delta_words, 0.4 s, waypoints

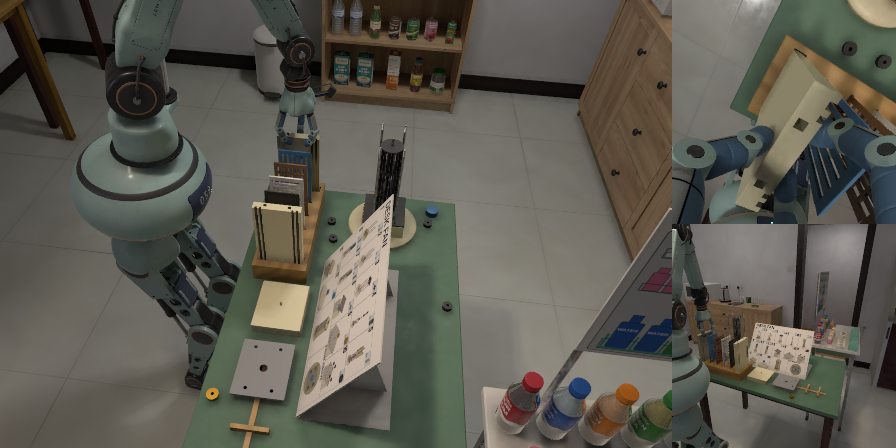R -76 808 1101, 0 100 0, -13 0 -99, 30, tips 0 -16 147, 22 14 147, -22 14 147. Base. Camera 1041, 2 72 70, 100 -3 0

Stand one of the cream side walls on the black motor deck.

R left 7 up 139 away 7 ccw 16 close 15t500519489i489485494m510486494 B500500500
